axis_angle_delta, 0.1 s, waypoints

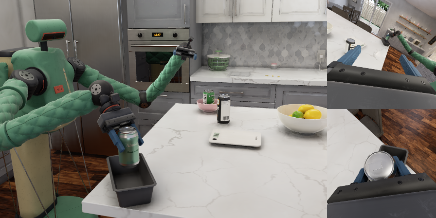R 862 -715 160, 63 -38 -68, -51 -86 0, 65. L 815 260 317, 23 -97 -7, -95 -24 22, 110. Camera 1238 -1597 552, -28 92 -28, 96 28 -2

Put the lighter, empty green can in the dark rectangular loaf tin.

right position: 0.0 0.1 0.1; gripper: 6.2
left position: 0.0 0.0 0.0; rotation: -0.77 -0.64 0.00 0.1
